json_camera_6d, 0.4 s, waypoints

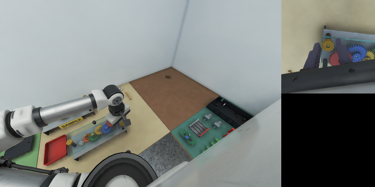R -105 165 518, 0 71 71, -63 55 -55, 34. Base. Camera 593, 0 -71 -71
{"arm": {"position": [-0.105, 0.165, 0.518], "rotation": [0.779, 0.442, -0.445, -0.627, 0.551, -0.551], "gripper": 0.034}, "base": [0.000, 0.000, 0.000]}

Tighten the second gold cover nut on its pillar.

{"arm": {"position": [-0.105, 0.165, 0.518], "rotation": [0.981, -0.139, 0.135, 0.194, 0.692, -0.695], "gripper": 0.034}, "base": [0.000, 0.000, 0.000]}
